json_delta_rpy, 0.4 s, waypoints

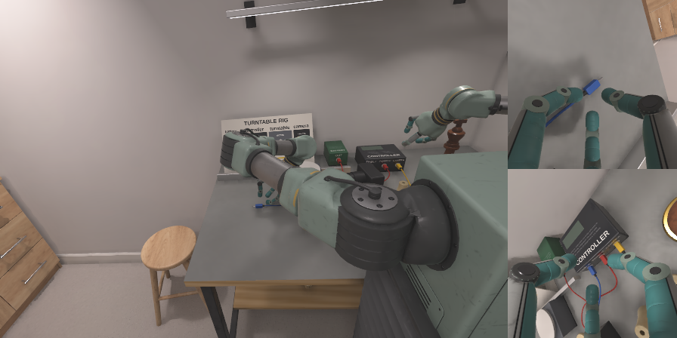R 660 -153 188, 65 15 -75, -73 -16 -67, 44, tips 0 -30 147, 26 15 147, -26 15 147. L 515 401 52, -4 58 -81, -5 81 58, 28, tips 0 22 146, 19 -11 147, -19 -11 146. Base. Camera -232 342 629, 85 11 -51, 6 -99 -10

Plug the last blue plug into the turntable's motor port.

{"right": {"position": {"x": 0.0, "y": -0.1, "z": 0.0}, "thumb": {"thumb_x": 0.0, "thumb_y": -0.1, "thumb_z": 0.0}, "index": {"index_x": 0.2, "index_y": 0.0, "index_z": -0.1}, "middle": {"middle_x": -0.2, "middle_y": -0.1, "middle_z": -0.1}}, "left": {"position": {"x": -0.4, "y": 20.5, "z": -29.9}, "rotation": {"roll": 0.0, "pitch": 0.1, "yaw": -0.5}, "thumb": {"thumb_x": 0.0, "thumb_y": -0.4, "thumb_z": 0.2}, "index": {"index_x": -0.1, "index_y": 0.0, "index_z": 0.0}, "middle": {"middle_x": 0.0, "middle_y": -0.1, "middle_z": 0.0}}}
